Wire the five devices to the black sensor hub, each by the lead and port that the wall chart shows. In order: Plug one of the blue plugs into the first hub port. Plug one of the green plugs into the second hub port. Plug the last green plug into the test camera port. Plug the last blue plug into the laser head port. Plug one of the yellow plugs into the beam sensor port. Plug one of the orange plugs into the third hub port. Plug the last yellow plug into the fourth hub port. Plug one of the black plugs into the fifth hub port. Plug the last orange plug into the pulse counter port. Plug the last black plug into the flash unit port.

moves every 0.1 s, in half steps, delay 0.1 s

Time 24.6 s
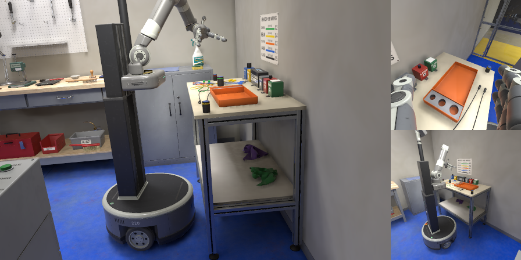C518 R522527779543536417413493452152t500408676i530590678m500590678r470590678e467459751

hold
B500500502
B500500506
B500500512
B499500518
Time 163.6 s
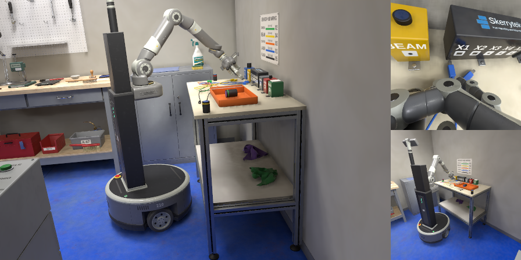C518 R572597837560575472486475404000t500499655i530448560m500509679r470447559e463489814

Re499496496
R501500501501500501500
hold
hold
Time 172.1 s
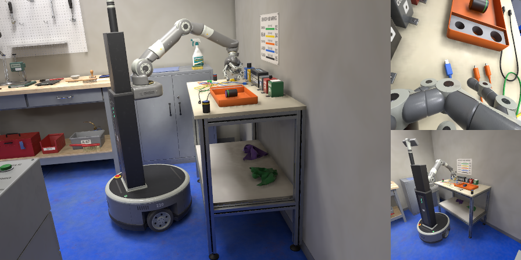C518 R556595810490575435404476488031t500478661i530448560m500532678r470447559e478506821

hold
Rt500507501m500490500
Rt500507503
Rt500507501
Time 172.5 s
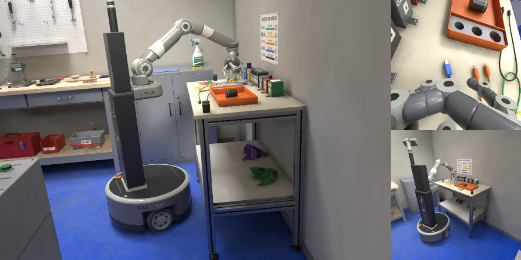C518 R556595810489575435404476488028t500479660i530448560m500530679r470447559e478506821

hold
Rt500501500
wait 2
Rt500500501
hold
Rt500500501
Rt500499501
Rt500499502
R501496501
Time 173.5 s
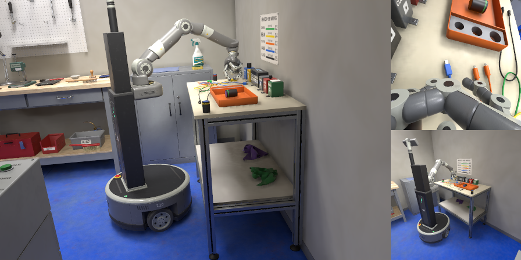C518 R556595810489575435404476488014t500485664i530448560m500523678r470447559e478506821

R504478516t500499502
R507460534
R516450559501492501500
R531452578503482503500
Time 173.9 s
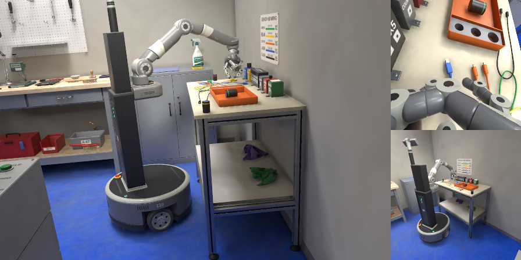C518 R557590813490575435404476488016t500484666i530448560m500523678r470447559e477506823

R542474587506470503500
R550504584507460505500
R547528560506464503500
R540542534504476502500
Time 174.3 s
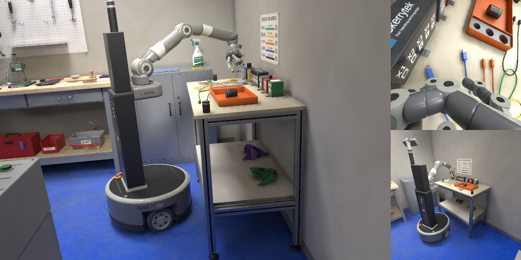C518 R566584832501578437409474467016t500483667i530448560m500523678r470447559e479513830

R528538510503488500500
R517532495
R509522492
R506514495
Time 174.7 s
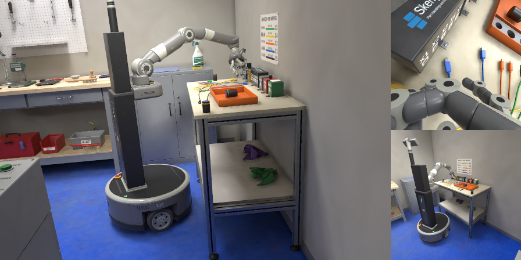C518 R572593836507579439414474457016t500483667i530448560m500522678r470447559e482519832

R503506497
R500502500500498500500
hold
hold
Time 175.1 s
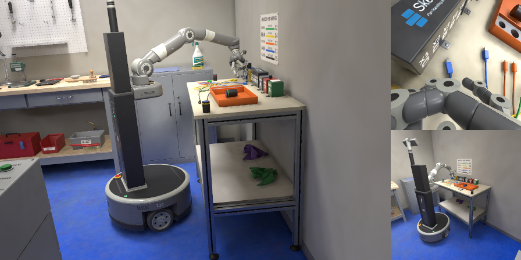C518 R573595835508579439414474456016t500483667i530448560m500522678r470447559e482520832

R506508489500498500500
R514518479500496500500e511502482
R518526475500496500500
R519528474501494499500
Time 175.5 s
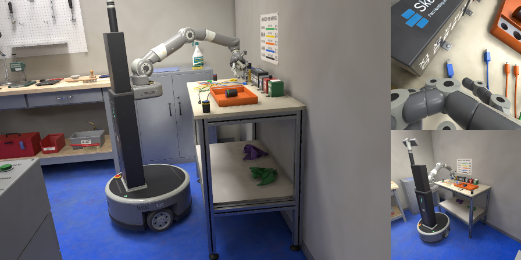C518 R574596833509579439415474454016t500483667i530448560m500522678r470447559e483520830

R513528482501494499500
R509524486500494500500
R506522492500494500500
R504516496
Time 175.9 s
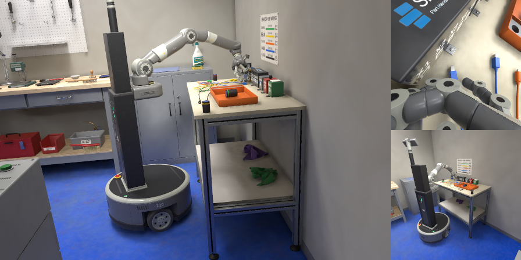C518 R577603829511579439417474451016t500483667i530448560m500522678r470447559e485521827

R500510497
R500508500
R500504500
R500502500
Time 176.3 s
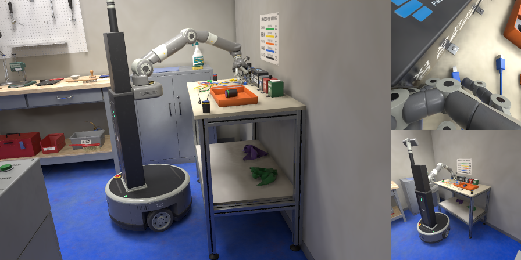C518 R578605828512579440418474450016t500483667i530448560m500522678r470447559e485521827

hold
Rt500500499
Rt500506498m500494500
Rt500520495
Rt500516498
Rt500519495m500493498
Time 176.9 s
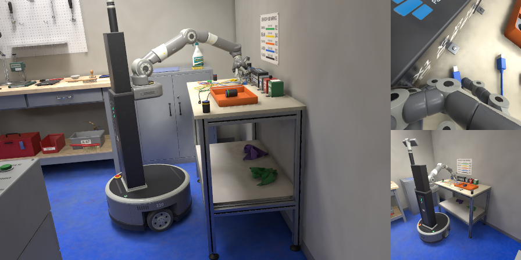C518 R578606828512579440417474450009t500489665i530448560m500521679r470447559e485521827

Rt500521491m500484495
Rt500523486m500481494
Rt500519488
Rt500513491
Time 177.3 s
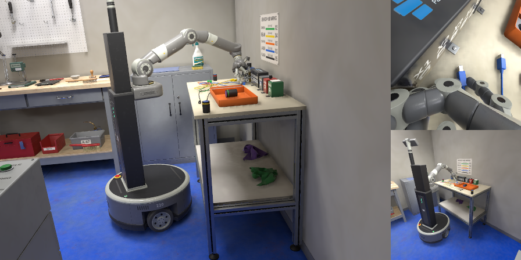C518 R578606828512579440417474450007t500500666i530448560m500530681r470447559e486521827

Rt500506494
hold
hold
hold
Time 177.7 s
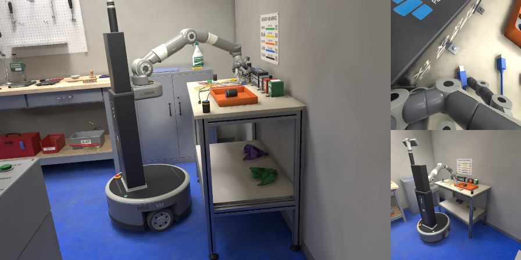C518 R578606828512579440417474450007t500500665i530448560m500530682r470447559e486521827

R500492500
R500484500
R500472500
R499464501501498499500
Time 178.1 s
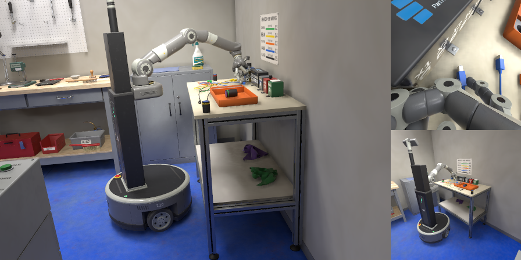C518 R578604828512579440417474450007t500499665i530448560m500529681r470447559e485521827

R496458501506496497500
R494458500512496495500
R494462500520492492500
R493468498530486488500
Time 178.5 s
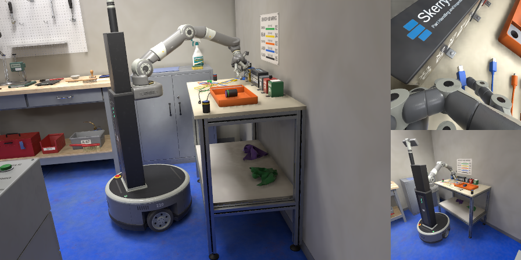C518 R577596828516581444418479447007t500499665i530448560m500529681r470447559e482513824

R487474498537482484500
R485478498543480482500
R486484499547478481500
R486488497550476481500
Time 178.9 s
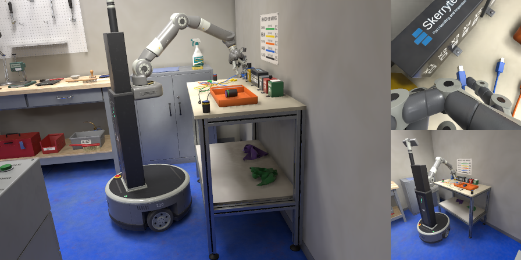C518 R575590829531590469425503434007t500499665i530448560m500529681r470447559e471493809

R487490495547478483500
R490494495539484486500e463468436
R493498498530486488500e475480452
R493500498529486490500
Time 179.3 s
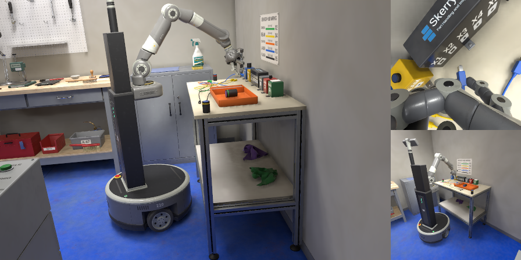C518 R573588829545589505438535430007t500499665i530448560m500529681r470447559e461482792

R495500494529488490500e489494444
R496502493529488490500e495500439
R496504498526486490500e503508424
R497504494524488491500
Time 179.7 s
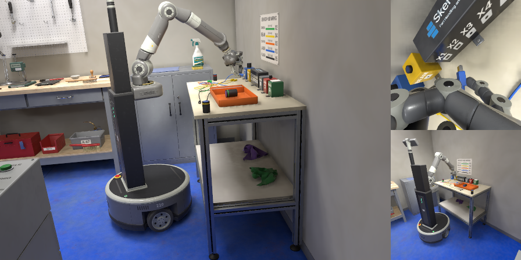C518 R572588829550582527448554434007t500499665i530448560m500529681r470447559e458480781

R497504494524488491500
R497504497524488491500e514536397
R497506497524490491500
R497506497524488491500
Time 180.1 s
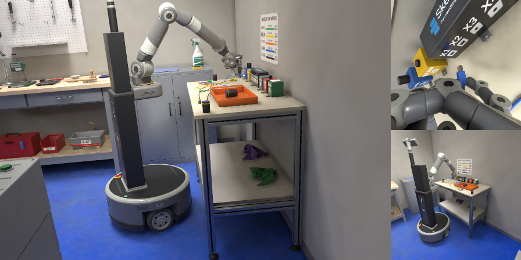C518 R571588829552573544457568440007t500499665i530448560m500529681r470447559e460485762

R497504494526488490500e515574380
R499508496527488488500
R499510499527486488500
R502512496529486490500e513622387
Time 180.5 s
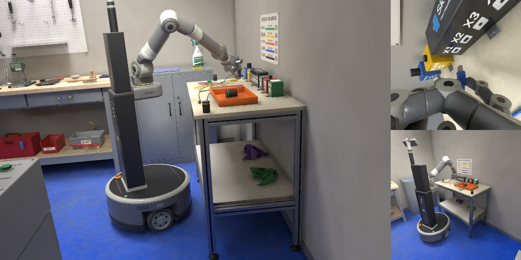C518 R570590829553559561467580450007t500499665i530448560m500529681r470447559e463499738

R502512496530486488500e511630403
R513516499527488488500
R533522500522490491500
R538524503514494495500
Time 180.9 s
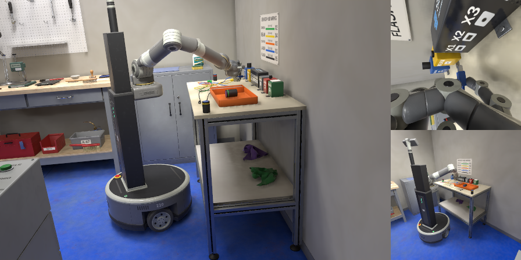C518 R571592828551541576479591464007t500499665i530448560m500529681r470447559e466525718

R531518504
R521508502
R514504501501500499500
R508502500
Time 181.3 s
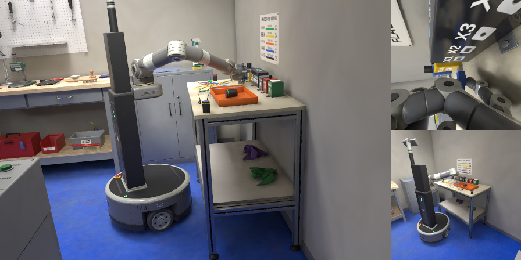C518 R578595829549535580482594470007t500499665i530448560m500529681r470447559e471536717

R503500500
hold
hold
R504500502496498501500
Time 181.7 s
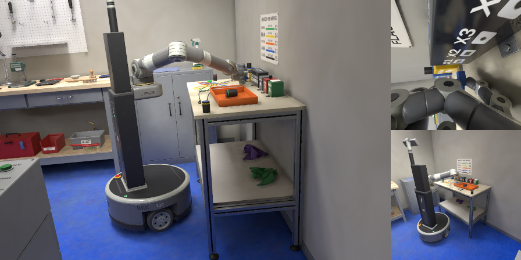C518 R579596829549535580482594470007t500499665i530448560m500529681r470447559e472537717

R510500502493498501500
R510498502494498500500
R508500500
R510500499501500501500
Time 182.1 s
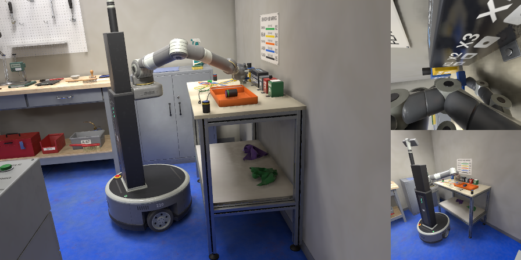C518 R581596829548538579482593467007t500499665i530448560m500529681r470447559e473534720

R508500500504500502500
R504500499507500499500
R503500497510500499500
R506502497511502500500
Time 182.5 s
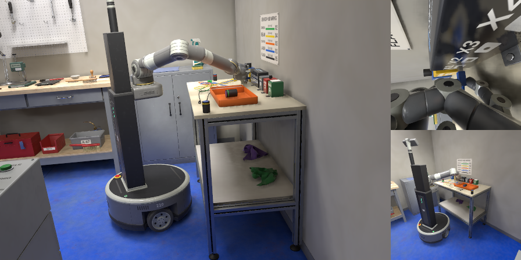C518 R582596829548535580482593469007t500499665i530448560m500529681r470447559e474537720

R506502497510502502500
R506500497503500500500
R506500500496500498500
R507500502493500498500
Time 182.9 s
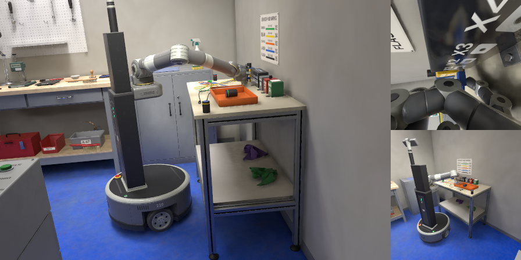C518 R583596829548531582481595475007t500499665i530448560m500529681r470447559e474542718

R507500502494500500500
R506500500
hold
hold
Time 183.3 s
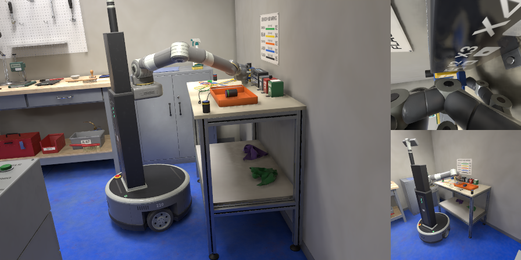C518 R583596829548534581481594472007t500499665i530448560m500529681r470447559e474539720

Rt500489505m500503500
Rt500483505m500506498
Rt500488500m500508498
Rt500487500m500508497
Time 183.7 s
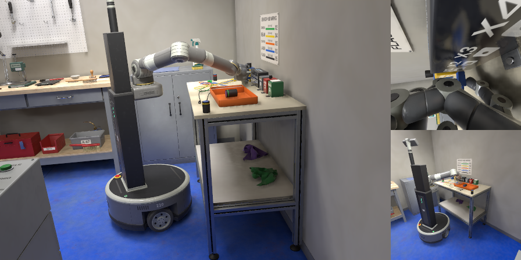C518 R584596829548534581481594472016t500492668i530448560m500531681r470447559e475539720

Rt500497499m500502498
Rt500501499m500499499
Rt500503499m500498500
Rt500503500m500498501
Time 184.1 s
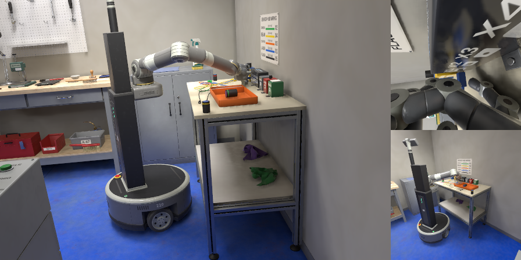C518 R584596829548534581481594472028t500483667i530448560m500535678r470447559e475539720

hold
Rm500500501
Rm500501500
Rm500501499
R499500501499500499500t500501499
R491500502496500498500
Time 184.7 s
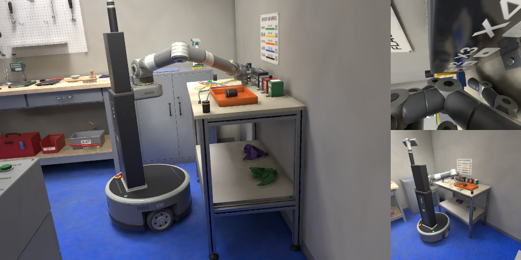C518 R584596829548534581482594472024t500486667i530448560m500534678r470447559e475539720

R486500505492502500500
R484502506487502498500m500501500
R483502508486500497500
R488500505489502497500
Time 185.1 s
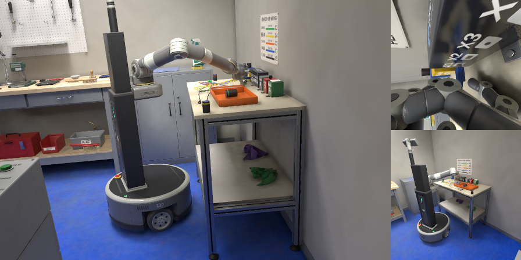C518 R581596830549539578483592465023t500487666i530448560m500534678r470447559e474534721

R493500504490502498500m500502500
R496500501
Rm500501500
hold
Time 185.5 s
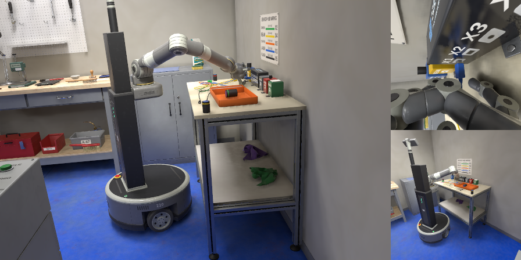C518 R579596831550542575484590460024t500487666i530448560m500535678r470447559e473528723

Rm500500501
Rt500512498m500502500
Rt500514497m500491502
Rm500483495
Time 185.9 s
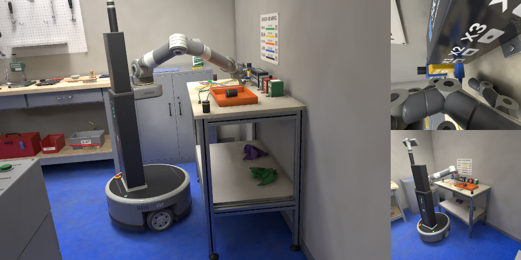C518 R579596831550543575484590460019t500492666i530448560m500535678r470447559e473528723

hold
hold
Rt500501499m500494498
hold
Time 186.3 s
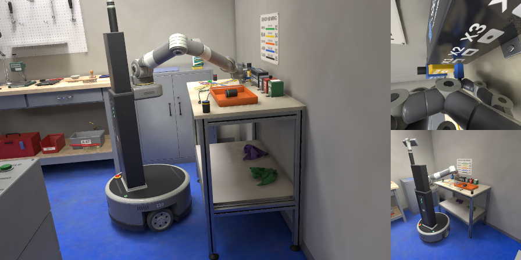C518 R579597831550543575484590460000t500501663i530448560m500520674r470447559e473528723

hold
hold
hold
R504500502
R508500500t500501500
